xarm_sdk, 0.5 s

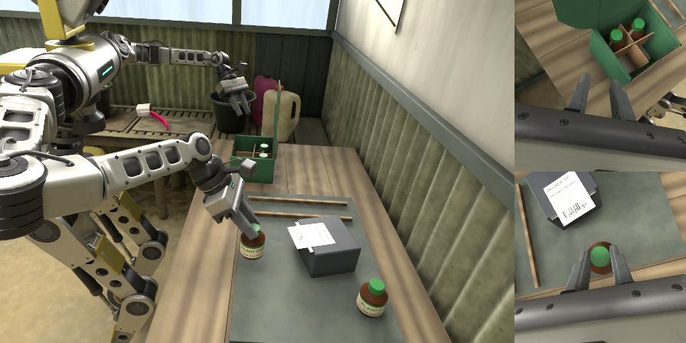R 460 -320 127, 58 -11 -81, -18 -98 0, 28. L 469 284 152, 42 -53 -74, -78 -63 0, 29. Base. Camera 403 -837 581, 10 85 -52, 100 -8 5
right.set_servo_cartesian([460.5, -320.1, 126.8, 179.9, -36.0, -10.5])
right.set_gripper_position(218)
left.set_servo_cartesian([469.3, 283.9, 152.2, 179.7, -42.3, -51.1])
left.set_gripper_position(225)
base.move(0.0, 0.0, 0.0)

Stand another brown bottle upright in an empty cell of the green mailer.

right.set_servo_cartesian([463.0, -179.1, 152.6, 180.0, -35.9, -2.8])
right.set_gripper_position(179)
left.set_servo_cartesian([469.3, 284.0, 152.4, 179.7, -42.3, -51.1])
